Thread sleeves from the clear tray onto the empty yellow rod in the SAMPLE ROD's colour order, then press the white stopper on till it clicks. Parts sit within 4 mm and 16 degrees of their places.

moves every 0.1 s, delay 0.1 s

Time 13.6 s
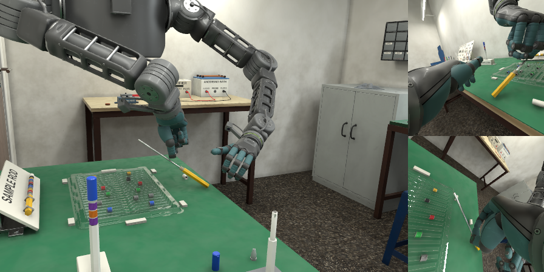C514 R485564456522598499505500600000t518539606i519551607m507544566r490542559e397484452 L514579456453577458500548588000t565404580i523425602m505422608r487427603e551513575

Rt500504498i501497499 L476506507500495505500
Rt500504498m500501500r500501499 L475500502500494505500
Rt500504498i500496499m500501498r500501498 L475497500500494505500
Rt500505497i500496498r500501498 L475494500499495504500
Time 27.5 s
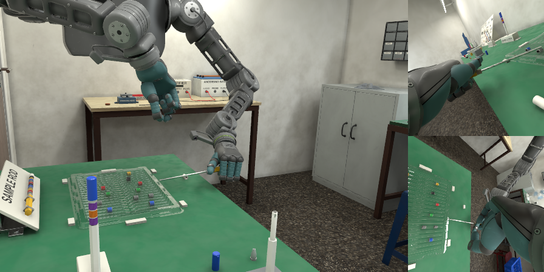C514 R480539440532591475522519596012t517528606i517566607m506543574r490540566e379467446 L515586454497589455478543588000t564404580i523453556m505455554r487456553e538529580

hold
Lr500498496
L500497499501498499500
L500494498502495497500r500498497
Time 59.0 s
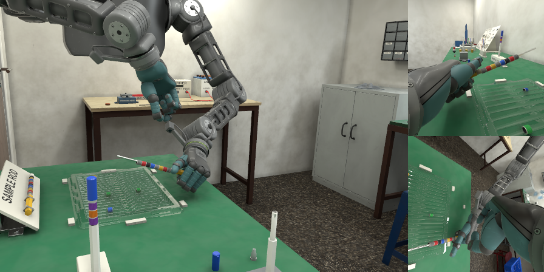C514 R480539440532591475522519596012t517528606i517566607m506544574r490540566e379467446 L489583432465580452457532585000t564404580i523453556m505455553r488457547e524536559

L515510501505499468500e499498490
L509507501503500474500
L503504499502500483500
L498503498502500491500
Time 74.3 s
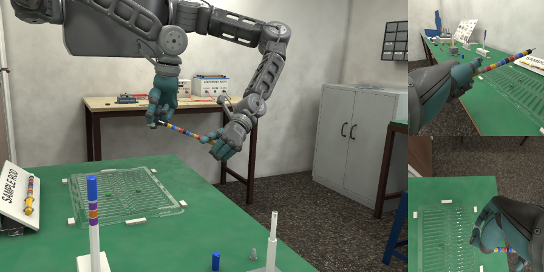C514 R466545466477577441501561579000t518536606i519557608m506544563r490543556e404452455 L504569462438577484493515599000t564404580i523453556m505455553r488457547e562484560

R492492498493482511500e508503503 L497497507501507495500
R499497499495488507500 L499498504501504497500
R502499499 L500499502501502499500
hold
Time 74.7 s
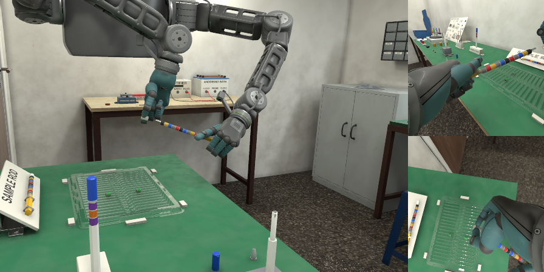C514 R464543465482570431479566572000t518536606i519557608m506545563r490543555e407453456 L503568465441580489501514599000t564404580i523453556m505455553r488457547e562479557

hold
hold
R504501500500500501500
R508501499
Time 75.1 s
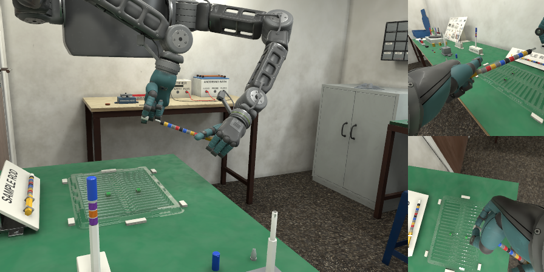C514 R465543464481570431479566572000t518536606i519557608m506545563r490543555e407453456 L503568465441580490501514599000t564404580i523453556m505455553r488457547e562479557

R510501499500500501500
R509501499
R507502500
R505502500
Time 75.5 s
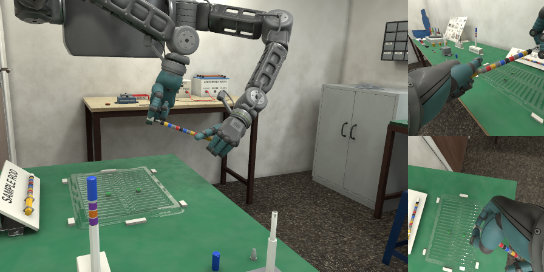C514 R468543464481570431478566572000t518536606i519557608m506545563r490543555e411455458 L503568464441580490501514599000t564404580i523453556m505455553r488457547e562479557

R504502500
R504501499e502510499
R504501500e500512498
R504502500e500513498
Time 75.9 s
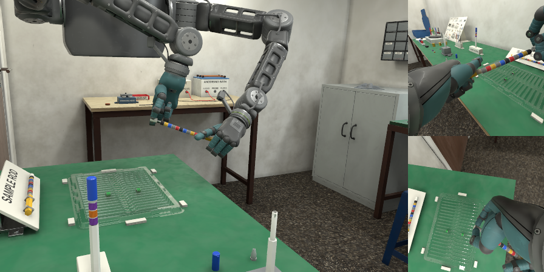C514 R470544464480570431478566572000t518536606i519557608m506545563r490543555e411458457 L503568464441580490501514599000t564404580i523453556m505455553r488457547e562479557

R504501500e501510499
R503501500e501510499
Lt497499499
hold
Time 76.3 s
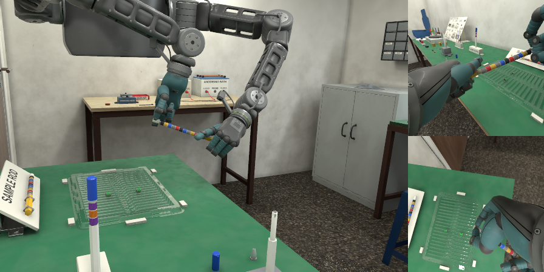C514 R471544464481570431478566572000t518536606i518557608m506545563r490543555e411461457 L503568465441580490501514599000t563404580i523453556m505455553r488457547e562479557

Lt496498499
Lt495498499
Rt500504498i501495497 Lt495498499
Rt500501499i500498499
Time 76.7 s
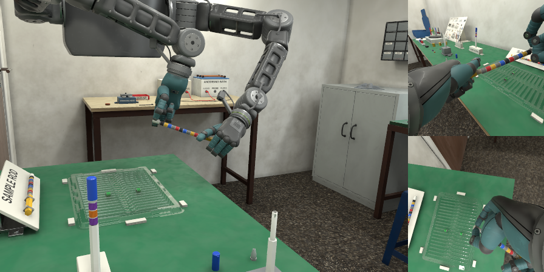C514 R471544464481570431478566572000t518536606i518557608m506545563r490543555e411461457 L503568465441580490501514599000t557401578i523453556m505455553r488457547e562479557

R501498502t500499500i500501500 Lt497499500
R502494506t500497500i500503500 Lt498499500
R503488510501500500500t500495502i499505500
R504476517505498497500t499489501i498511500m500499505r500498504
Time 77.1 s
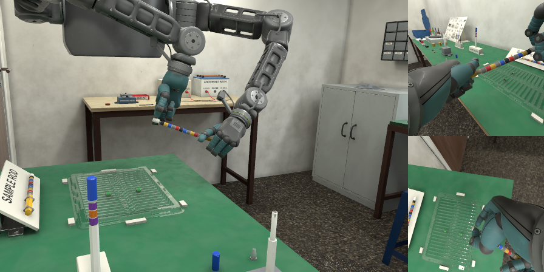C514 R472542466481570431478565573004t518533607i518560608m506545563r490543555e412460457 L503568465440580490501514599000t555400578i523453556m505455553r488457547e562479557

R504463522509497494500m500498507r500497506 L498500500500501501500
R501456517517494489500t499495500i499506500m500498507r500498508 L493499502503503505500
R498456509523492486500t500499499m500500506 L487499504507505511500
R495464498525491485500m500501504r500500504 L479498506511509519500e491491472
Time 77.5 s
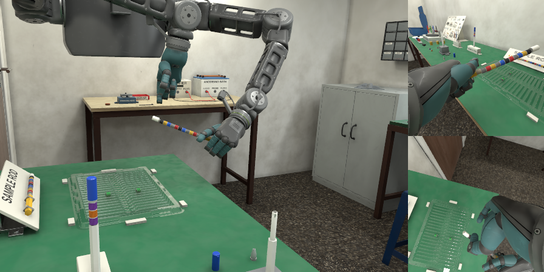C514 R473526474497585447480551584016t517525607i517569608m506543571r490540563e401456452 L500568466434575495504510599000t554400578i523453556m505455553r488457547e561476553

R494474493523492486500m500501503 L474498509514512524500e488501470
R495485491521493487500r500500502 L472498512516514527500e486514472
R496490490519494488500 L472499512516514528500e486527480
R497496489518494489500 L474500511517514528500e484538484
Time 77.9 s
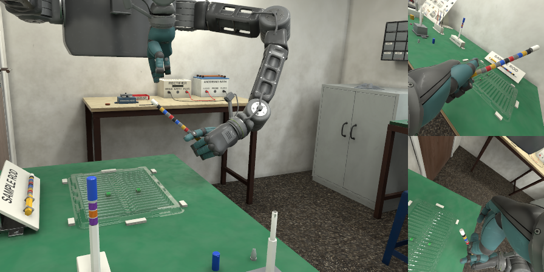C514 R472518472518595476478527594017t517525606i517569608m506544574r490540566e385462447 L488565470413545521521495598000t554400578i523453556m505455553r488457547e556481542

R498501488516494490500 L476503510517513527500e479543482
R500510489514495491500 L479508509515512526500
R502516490512496493500 L482512508513511523500
R504519494508497495500 L488515505509507516500
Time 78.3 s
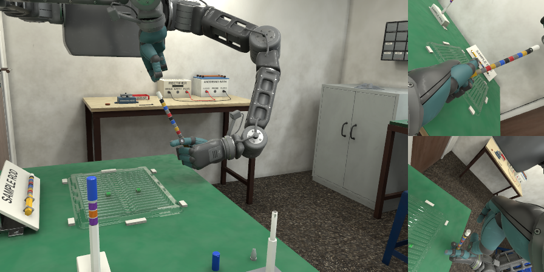C514 R472521468531595498473510596017t517525606i517569608m506544574r490541566e379471446 L479567475410505542542487590000t554400578i523453556m505455553r488457547e546498534

R506517497504498497500 L494514502505504508500
R505511500 L499509501
hold
hold
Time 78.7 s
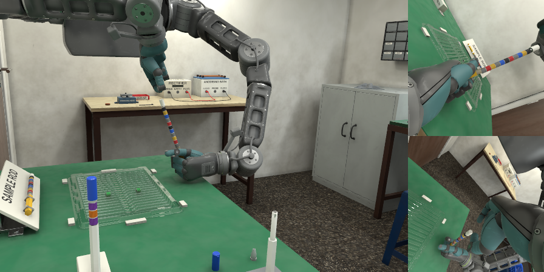C514 R474525467533594503472507596017t517525606i517569608m506544574r490541566e380475447 L478571476411496546546486588000t554400578i523453556m505455553r488457547e541504532

hold
R498502497500500504500 L500500500
R496505495500500508500
R495508493499500512500
R495510493499499514500
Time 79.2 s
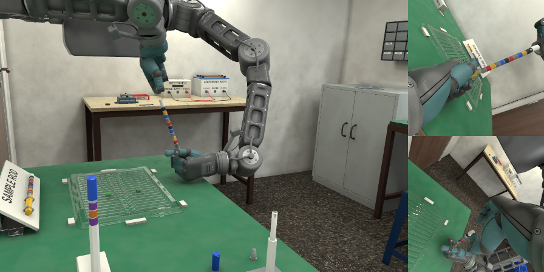C514 R473527466526596502471505596017t517525606i517569608m506544574r490541566e384474447 L478571476411496546546486588000t554400578i523453556m505455553r488457547e541504532

R495511492499499514500
R496511492499500514500
R497511493499500512500
R499512496499500509500
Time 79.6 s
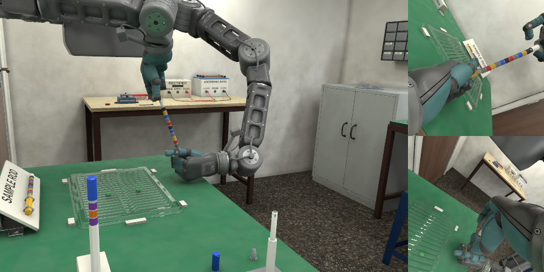C514 R470531463507600501470501595017t517525606i517569608m506544574r490541566e392474449 L478571476411496546546486588000t554400578i523453556m505455553r488457547e541504532

R501511498
R503510499500500502500
R503508500
R503508500
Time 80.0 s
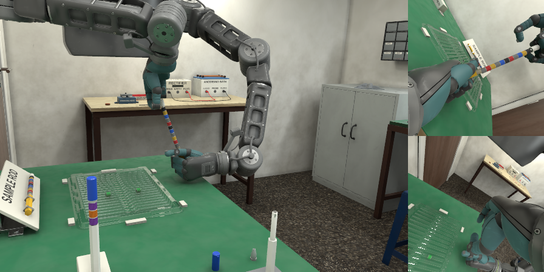C514 R470536462500600501470499595017t517525606i517569608m506544574r490541566e395475450 L478571476411496546546486588000t554400578i523453556m505455553r488457547e541504532

R502509501
R502510501
R503510502
R503512502m500500501r500499501
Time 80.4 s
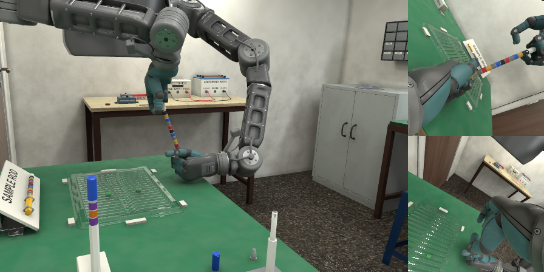C514 R471538462501600501469499595017t517525606i517569608m506544573r490541565e396476450 L478571476411496545546486588000t554400578i523453556m505455553r488457547e540504532

R503515503m500500502
R502516503m500500503
R503518504r500500503
R503520504m500501504
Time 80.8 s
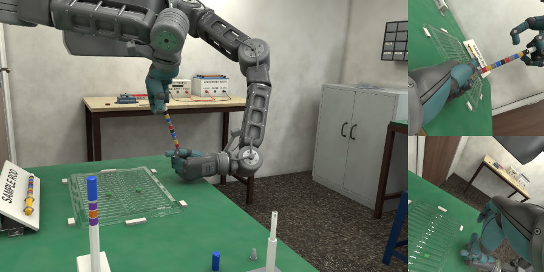C514 R472538463503600502469499595016t517525606i517569608m506543572r490540564e396477450 L478571475411496545545486588000t554400578i523454556m505455553r488458547e541504532

Rm500501505r500500504
hold
R501520502m500501506r500500505
hold
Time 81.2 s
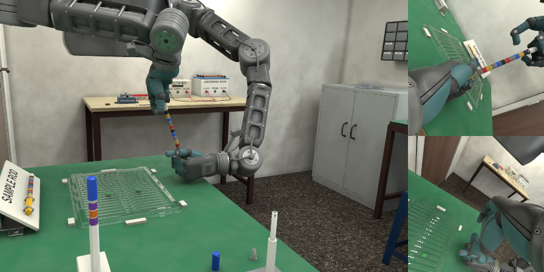C514 R472538463504600503469498595016t517525606i517569608m506543571r490540564e396477450 L478571476411496545545486588000t554400578i523454556m505455553r488458547e541504532

Rm500501507r500500505
R502521503497501504500r500500506 L499499501500501500500
R502522503m500501508
hold
R502523503
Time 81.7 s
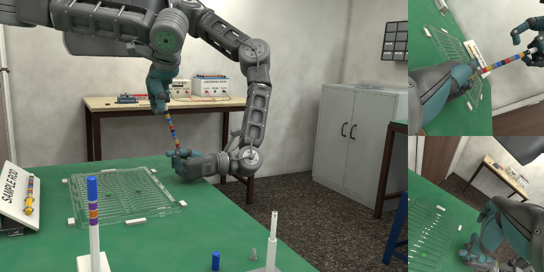C514 R472538463505600503469498595016t517525606i517569608m506543573r490540565e396477450 L478571476411496544545486588000t554400578i523454556m505455553r488458547e541504532

Rm500502508
R501500502500500500500r499501506 L501500502500500500500
hold
Rr499500502
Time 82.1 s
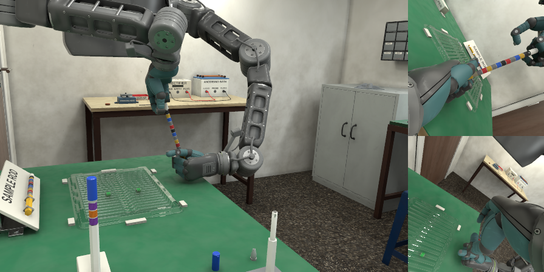C514 R473538463507600505468498595017t517525606i517569608m506545579r490540570e395478450 L478571476410496544544486589000t554400578i523454556m505455553r488457547e541504533

Rr500501498
Rm499500501r500500499
Rm499500500r501500498
R499501499m499499499r501500498
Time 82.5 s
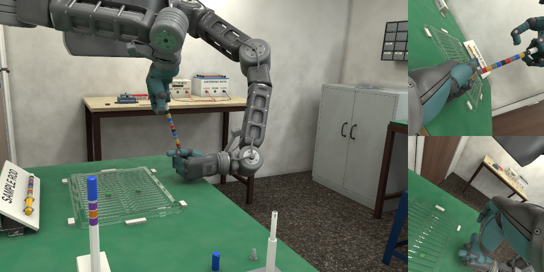C514 R473538464505600504468498595017t517525606i517569608m506544580r490541568e396477450 L478571476410496544544486589000t554400578i523454556m505455553r488457547e541504533

R497500498498501502500m500499498r501499498
R495497497497501504500m500499498
R494495496497501504500m500499497r500499499
R494492496498501503500 L500496500499500499500
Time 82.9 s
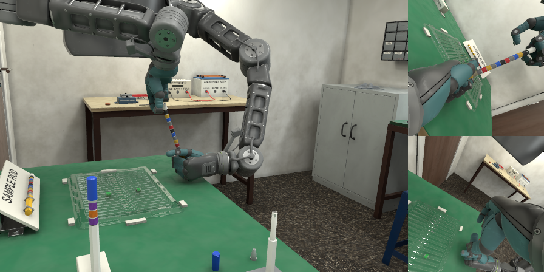C514 R471537462501600501469500595016t517525606i517569608m506543577r491540566e395476450 L478571476411496544545486588000t554400578i523453556m505455553r488457547e541504533

R495489497499501502500m500500498r499500500 L500489500497501499500
R493484497 L501485499491502497500
R490481495m500501499 L503486498483503494500
R485481494 L503490496475504492500
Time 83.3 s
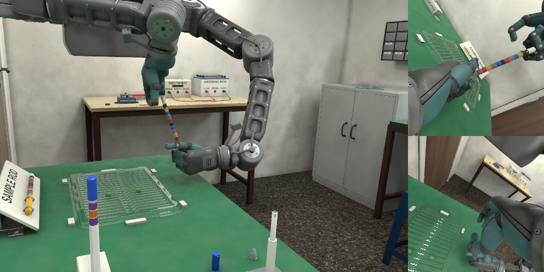C514 R468531461500600500470500595016t517525606i517569608m506543575r490540566e392473449 L478566476412506546546495589000t554400578i523453556m505455553r488457547e544499533

R484484493 L504497496471505491500
R485488494 L504503495469505491500
R487491494 L505507494469505490500
R488493496 L505509492469505490500
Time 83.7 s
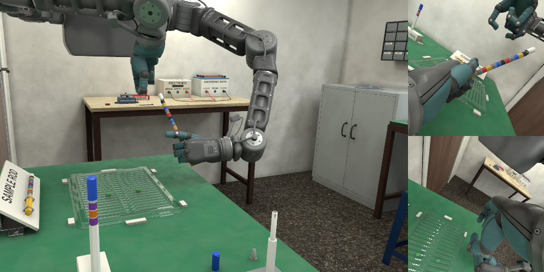C514 R462525458500600500470500595017t517525606i517569608m506544575r490540566e386470447 L480567474418538543554525581000t554400578i523453556m505455553r488457547e546497534

R491495496 L505511491469505490500
R494497497 L505513490469505491500e498501498
R497499499 L506514489469505490500
R499500500 L506516488469505490500
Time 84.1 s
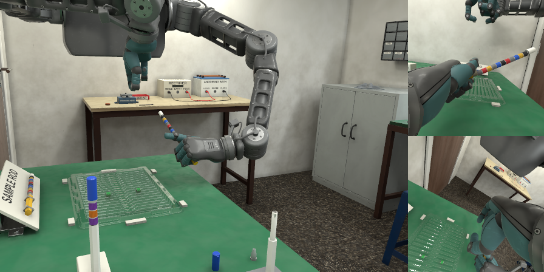C514 R459524457500600500470500595017t517525606i517569608m506544575r490540566e383469447 L483574469428565526564547560000t554400578i523453556m505455553r488457547e546497534

L506518488469505490500
L505521488471505491500
L505524488473504491500
L504524491480503493500
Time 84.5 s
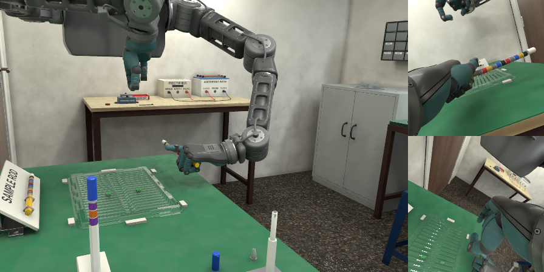C514 R459524457500600500470500595017t517525606i517569608m506544575r490540566e383469447 L486583463440580500575557533000t554400578i523453556m505455553r488457547e544502534

L502521495488502496500
L501514498
L500506499
hold
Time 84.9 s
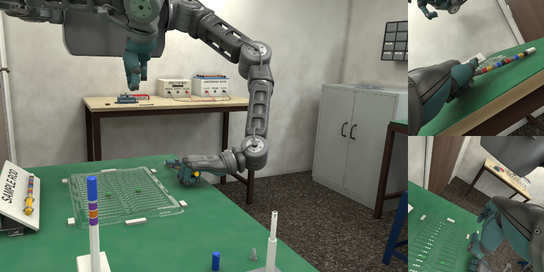C514 R459524457500600500470500595017t517525606i517569608m506544575r490540566e383469447 L487589461443582492578557526000t554400578i523453556m505455553r488457547e541506534

hold
hold
hold
hold
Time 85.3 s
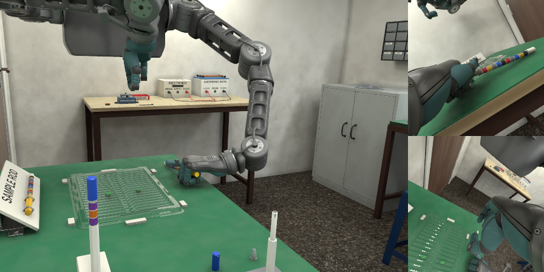C514 R459524457500600500470500595017t517525606i517569608m506544575r490540566e383469447 L487589461443582492578557526000t554400578i523453556m505455553r488457547e541506534

hold
hold
hold
hold
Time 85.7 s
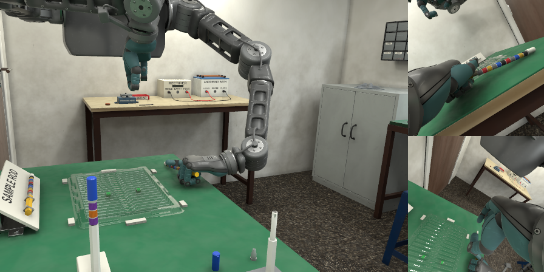C514 R459524457500600500470500595017t517525606i517569608m506544575r490540566e383469447 L487589461443582492578557526000t554400578i523453556m505455553r488457547e541506534

hold
hold
hold
L501502500i500499496m500498496r499498497
